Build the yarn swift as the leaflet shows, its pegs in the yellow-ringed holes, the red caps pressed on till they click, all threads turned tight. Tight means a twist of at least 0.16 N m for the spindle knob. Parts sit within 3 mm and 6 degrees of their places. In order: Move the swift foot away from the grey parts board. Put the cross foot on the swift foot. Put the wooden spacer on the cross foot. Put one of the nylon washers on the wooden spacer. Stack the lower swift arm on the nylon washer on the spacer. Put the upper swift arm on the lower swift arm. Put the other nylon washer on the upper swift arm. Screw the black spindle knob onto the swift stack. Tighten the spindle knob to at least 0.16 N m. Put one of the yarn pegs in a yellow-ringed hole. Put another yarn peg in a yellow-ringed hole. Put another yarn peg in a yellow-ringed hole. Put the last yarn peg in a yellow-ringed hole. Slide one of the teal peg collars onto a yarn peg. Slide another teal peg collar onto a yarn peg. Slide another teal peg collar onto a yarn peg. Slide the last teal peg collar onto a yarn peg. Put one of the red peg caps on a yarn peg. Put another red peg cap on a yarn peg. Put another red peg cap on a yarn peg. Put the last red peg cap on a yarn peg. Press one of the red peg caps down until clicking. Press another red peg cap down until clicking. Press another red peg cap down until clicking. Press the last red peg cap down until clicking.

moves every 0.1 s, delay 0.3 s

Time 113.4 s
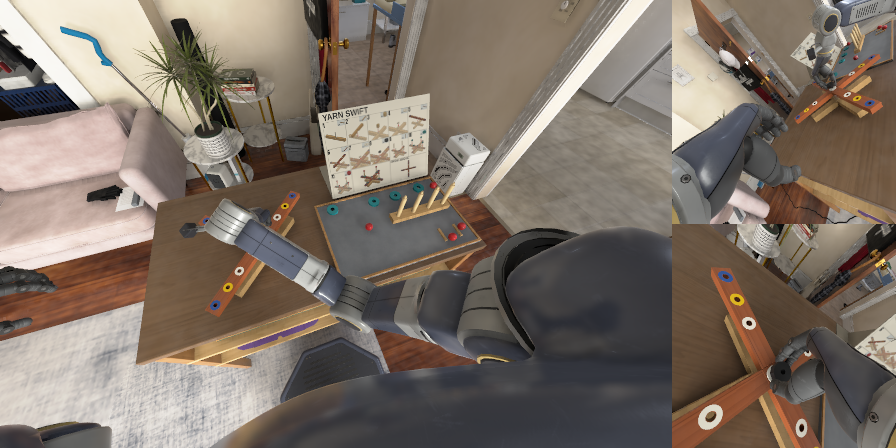C556 R444641334501600492494508599025t516526625i524565626m506567625r490543556l478542551e511622281 L361606278521591535452541422056t515489625i521418626m504418625r487417622l473416609e390595194 E481556

R502501499500521500500t500506499i499497499m500497499
R502500499500508500500t501500500i500501500m500501500
R502500499500501500500t501498500i500502500m500502500
R502501499500497500500t501498500i500503500m500503500
R501501500500488501500t500497500i500504500m500504500
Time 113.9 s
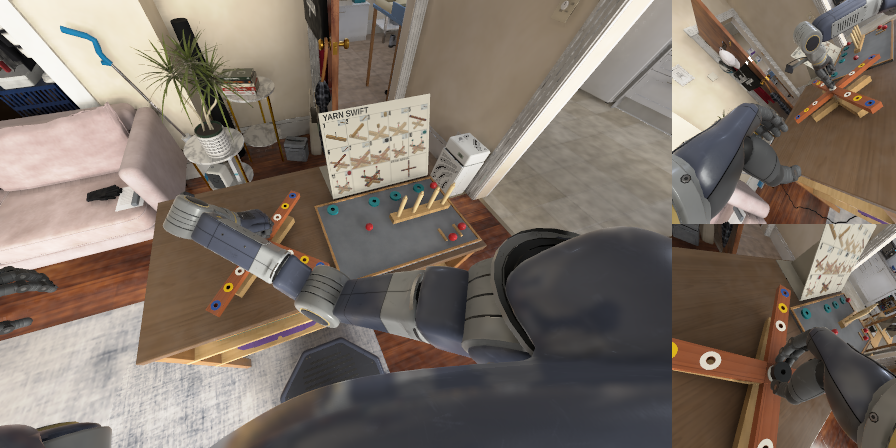C556 R444641334496600494566508575025t515525625i524565625m506567625r490543556l478542551e497610282 L362607278521591535452541422056t515489625i521418626m504418625r487417622l473416609e391595194 E481556

R500500500499477501500t499490500i500512500m500510500r500499502l500499501
R500500500499462501500t499492500i500510500m500507500r500498506l501498505
R500500500499450501500t499496500r500498504l500499504
R500500500498445501500i500501500r500497504l500499503
R500500500498444501500r500498504l501498503
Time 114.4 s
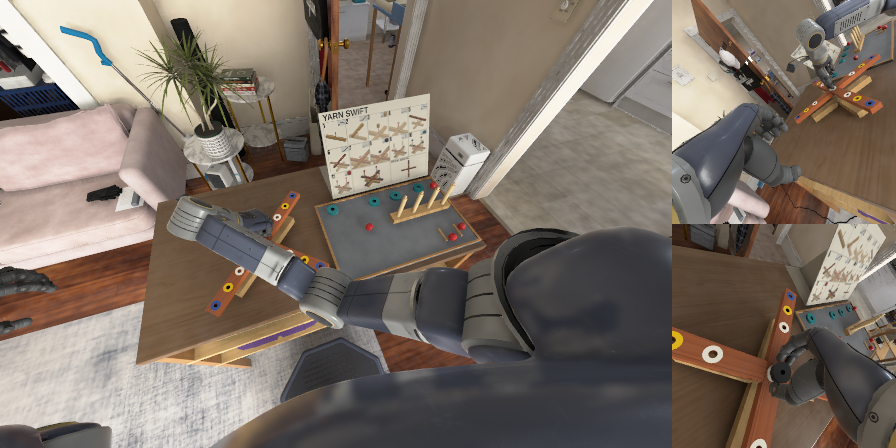C556 R444641334496600492553509585038t516520625i524572626m506573625r490543556l478541551e500613282 L362606278521591535452541422056t515489625i521418626m504418625r487417622l473416609e391595194 E481556

R500501499499444501500
R500501498500444501500l501499502
R500501498500444500500r500501502
R500501498500444500500l500501501
R501500499500444501500
